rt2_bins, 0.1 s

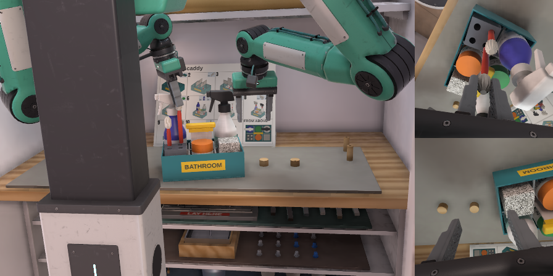R 398 -231 982, 26 5 -96, -17 99 0, 64. L 415 -22 1022, 9 -20 -98, 89 45 0, 17. Base. Camera -858 -316 1287, 95 16 -28, 15 -99 -5

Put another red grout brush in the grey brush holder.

0 128 128 128 128 128 128 106 128 128 120 128 128 128 224 128 128 128
